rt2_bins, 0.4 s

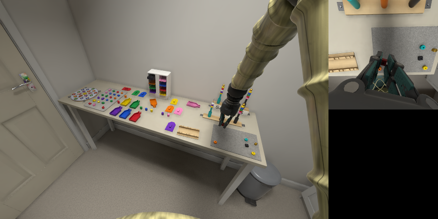R 739 -263 915, 1 0 -100, -53 -85 0, 15. Camera 136 12 1455, 78 11 -62, 14 -99 0

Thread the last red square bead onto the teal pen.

0 190 146 170 127 129 167 255
